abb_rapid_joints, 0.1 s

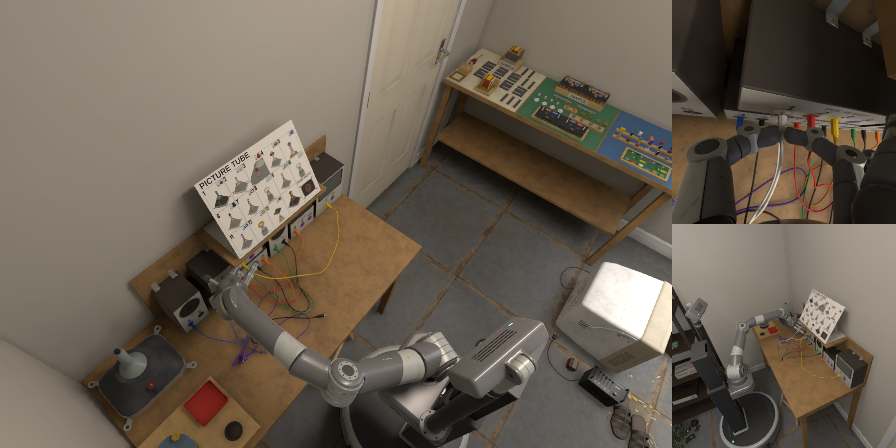R joints -68 64 -79 70 22 63 74, 779 268 135, 58 -30 -75, 0 -93 37, 4, tips 0 -17 159, 30 126 155, 0 10 161, -30 120 161. Torso joints 532. Camera 117 593 1460, 33 -49 -81, -77 -63 7
MoveAbsJ [-68.3,64.1,-79.0,70.3,22.2,63.2,74.1], vmax, fine, tool0;
g_MoveTo 3.7;
Set_thumb [0.0,-17.0,158.7];
Set_index [30.3,126.2,155.3];
Set_middle [0.0,10.1,160.7];
Set_ring [-30.3,120.0,161.2];
Set_torso [531.7];

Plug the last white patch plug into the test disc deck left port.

MoveAbsJ [-67.7,64.3,-78.8,69.5,22.2,63.3,74.1], vmax, fine, tool0;
g_MoveTo 0.0;
Set_thumb [0.0,-0.3,148.1];
Set_index [30.3,125.4,155.5];
Set_middle [0.0,-15.0,143.3];
Set_ring [-30.3,120.6,160.9];
